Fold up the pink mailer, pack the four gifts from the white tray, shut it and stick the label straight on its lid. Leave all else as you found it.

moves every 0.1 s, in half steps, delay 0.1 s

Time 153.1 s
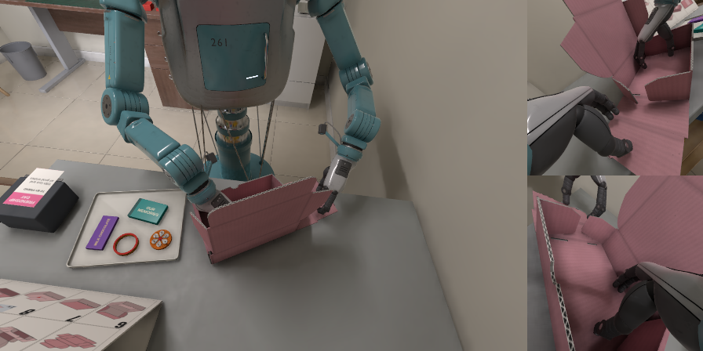C550 R486643324500600500584500446072t515502624i521590625m504588624e414599385 L545639348475597498525508596052t515487624i521420625m504419625e580598441

Rm499507502
R494530503
Rm499508501 L496502496501500501500
Ri501502499m499509501 L476512490504502504500
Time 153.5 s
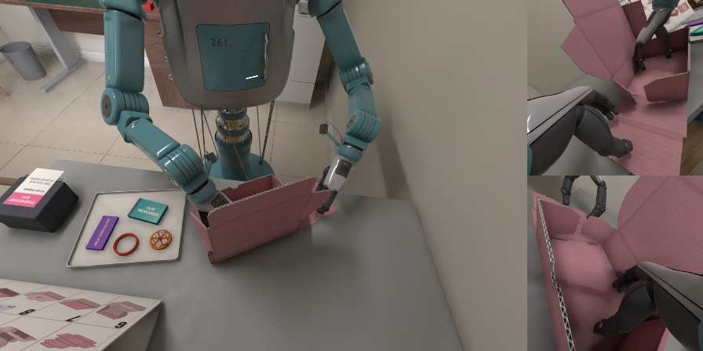C550 R486643324500600500584499446071t515503625i521590626m504588625e414599385 L545639348475597498526509596052t515487624i521420625m504419625e581598441

L455520483507504507500
Rm499509501 L445516488503508506500
L449508495496510501500
Rt500501500i499499500m499510501 L459504499489518492500
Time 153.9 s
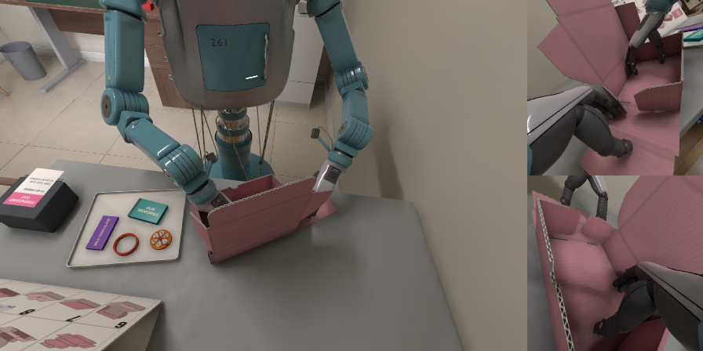C550 R486643323500600500584500446072t515503625i522592625m504589625e414599385 L535642346471596501530508595052t515487624i521420625m504419625e576599437

L469502497486526486500
Rm499511501 L479500493484530482500
L486500492484532482500
L489502492484532482500i500500501
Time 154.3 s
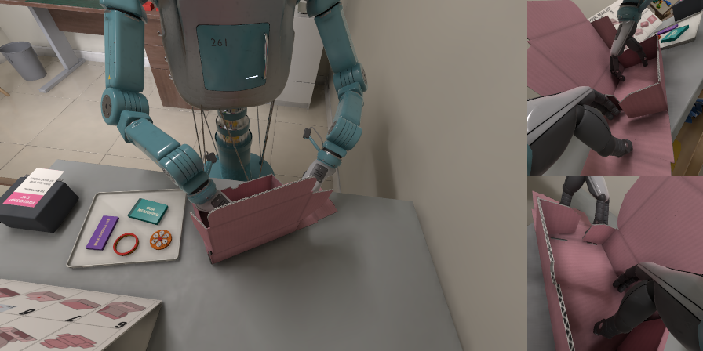C550 R486643324500600499584500446072t515503625i521591625m504589625e414599385 L530642346481598495548513587052t515487624i521420625m504419625e575600435

Rm499511501 L490502490484530482500
Rm499512501 L490502487483530480500
Rt500500499 L491502486483532483500
L491502483483532483500i500500499
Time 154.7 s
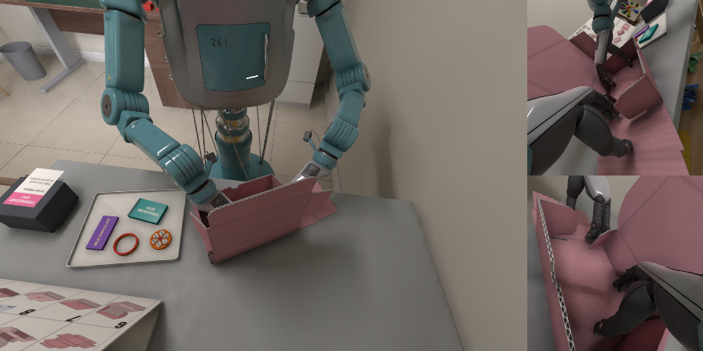C550 R486643324500600499584500446072t515503625i521591625m504589625e414599385 L528642344493599486568515572052t515487624i521419626m504420625e576598432

Rm499513501 L491504483484530485500
Rm499513502 L493504487490520490500
R494530503504500504500
Rt499501501m498513502
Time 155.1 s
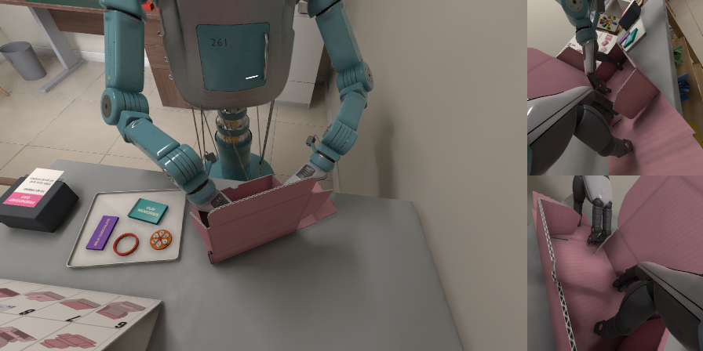C550 R486643324500600499584499446072t515503624i521591625m504590625e414599385 L527642341499597478581514557052t515487624i521420625m504420625e576596429

Lm500500501
R497530503m498514501 L499502496500502500500t500499500
L493502485493512496500
L484504470484522490500
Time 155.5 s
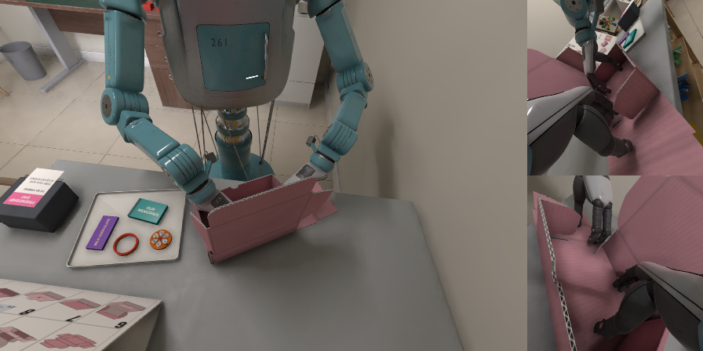C550 R486643324500600499584499446072t515503624i521591625m504590625e413599385 L526642341499597477582514556052t515487624i521419625m504420626e576596428

Rm499513501 L481502462486520489500
L484502459490512490500
L485500458496506493500t500501500m500499499
Rm500513501 L490500462500502494500
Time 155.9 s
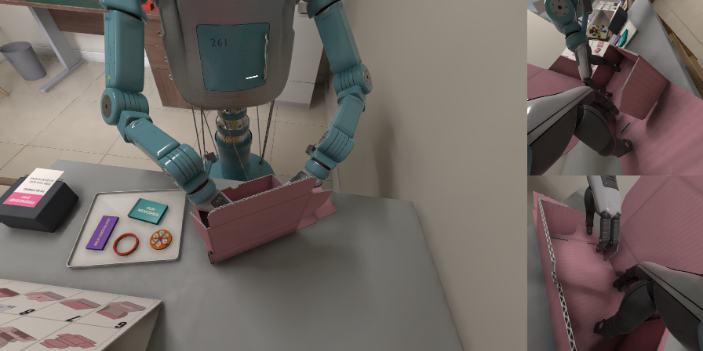C550 R486643324500600499584499446073t515503624i521591625m504591625e414599385 L523642333503595468589512544051t515486624i521419625m504420626e572594423

Rt500500501 L494502475m500498499
L501498493m500498500
Rt499499500m500511501 L510476518503500506500m499496501
L517452537510500513500
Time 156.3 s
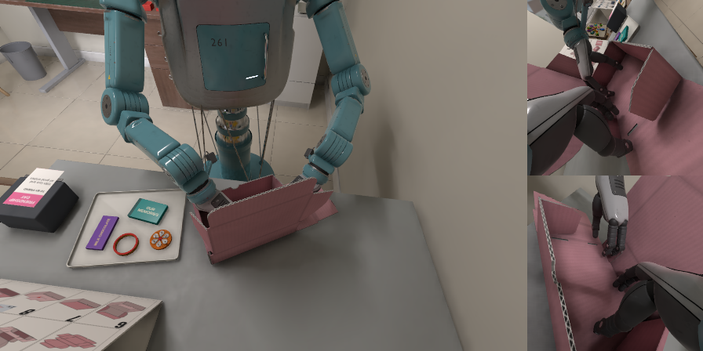C550 R486643323500600499584500446073t516504625i521591625m504592625e414599385 L522641330504595469589511544052t515487624i521419625m505420625e569593418

L519446532521502515500
Rm500510501 L514450514527504515500
L511452503530504515500
Rm500509501 L508456500530504515500
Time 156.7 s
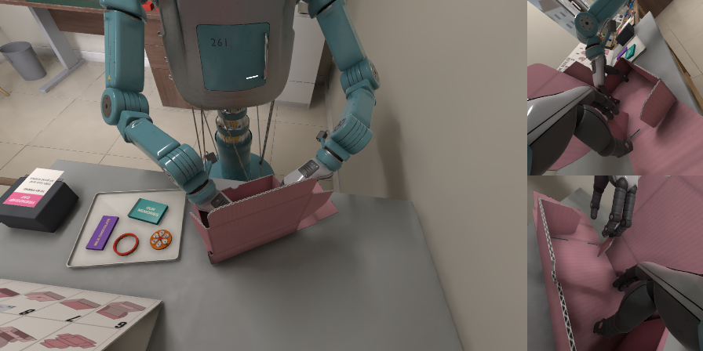C550 R486643323500600499584499446073t516503625i521591625m504592625e414599385 L525630336493598482589514544053t515487624i521419625m504418625e575590419

Rt498499499 L504474499521504510500m500501500
L503492497
hold
Rm500508501
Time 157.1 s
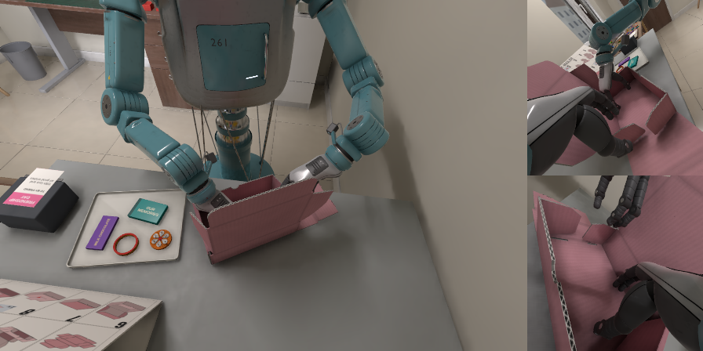C550 R486643323501600499584499445074t516503624i521591625m504592625e414599385 L525625337487599494589514544053t515487624i521419625m504419625e575586415

hold
Lt500499500
Rm500508501
Rm500507501
Rt498500501 L513504518499494501500
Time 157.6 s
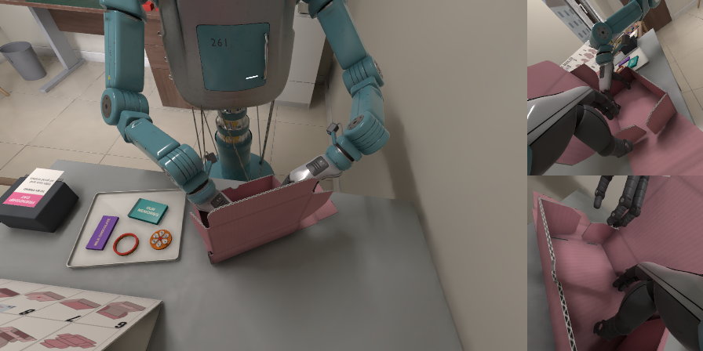C550 R486643323501600499584499445074t515503624i521591625m504592625e413599385 L525625337488599494589514544053t515487624i521419625m504419625e575586415

L535504556497486503500
L553504586499480504500
Rm500506501 L556502594497478506500
L556504594497478506500
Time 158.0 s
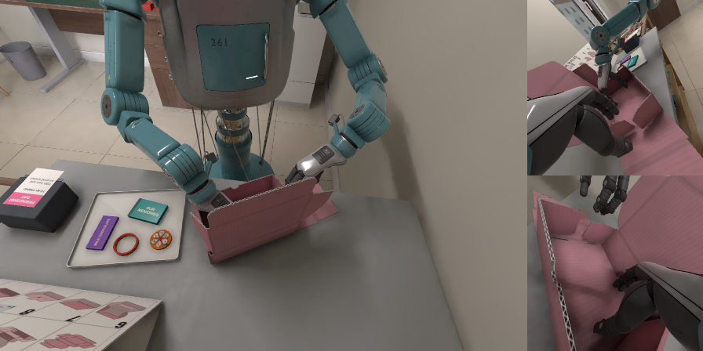C550 R486643323500600499584499445073t515503625i521591625m504592625e414599385 L531625348487599491584516551052t515487624i521419625m504419625e584589427

L556504594499478507500
Rm500505501 L559514586499482507500
L567532571496488510500
L574552556492494511500
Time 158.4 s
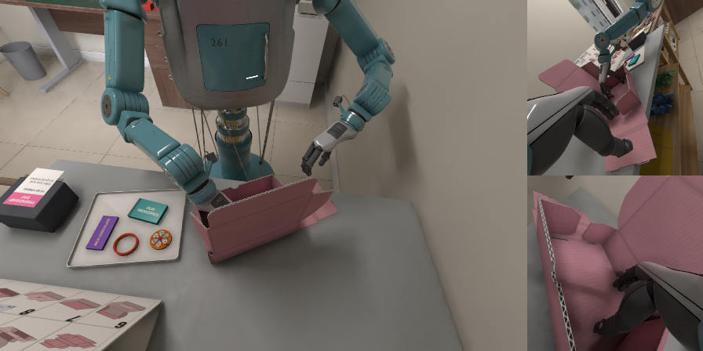C550 R486643323500600499584499445073t515503625i521591625m504592625e414599385 L543625367484598486575521563052t515487624i521419625m504419625e596586453

L580564547489498514500
Rm501504501 L568576536490500513500
L545592522493500507500
L521604510497500503500
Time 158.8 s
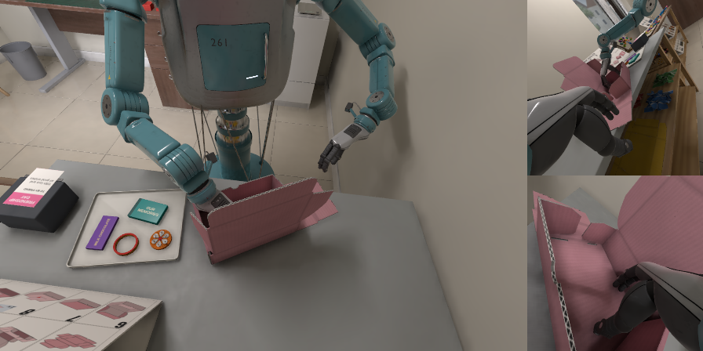C550 R486643323500600499584499445073t515503625i521591625m504592625e414599385 L558638378476595479570532563052t515487624i521419625m504419625e599583469

Rt497499499 L506610500
Rm500503501 L491598494
L476572488
L470534485
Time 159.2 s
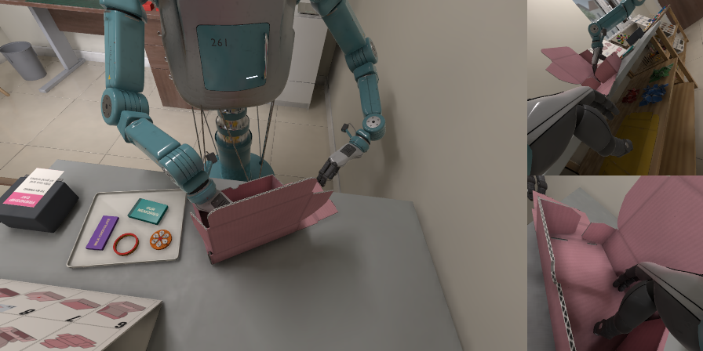C550 R486643323500600499584499445074t515502624i521591625m504592625e414599385 L560659379474594477569535563052t515487624i521419625m504419625e589594468

L470498485
Rt497500500m501503501 L476470488
L489454492
Rm501502501 L491448494
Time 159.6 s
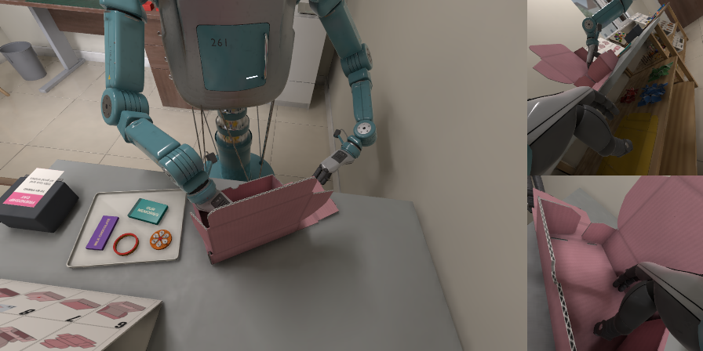C550 R486643323501600499584499445074t515502624i521591625m504592625e414599385 L554660377475594477570534563052t515487624i521419625m504419625e587596466

Rt497501501 L490446493e528472503
L486448489499502501500
L486450483499504504500
L486456475497510506500
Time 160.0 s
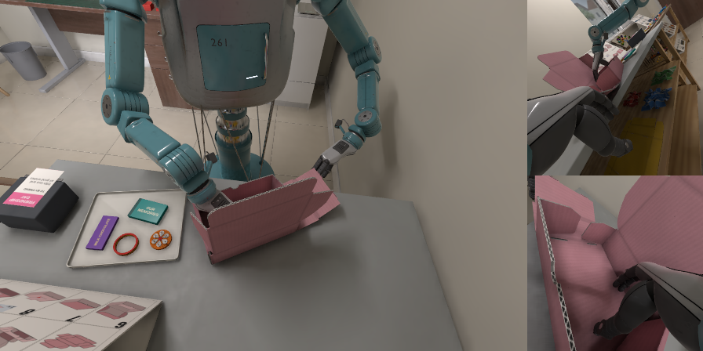C550 R486643323500600499584499445074t515503625i521591625m504592625e414599385 L552649376475594477570534563052t515487624i521419625m504420625e592591466

Rm501501501 L488460463494516509500
L488472458490518516500m501500500
L485484458485518524500
L481492459480516528500
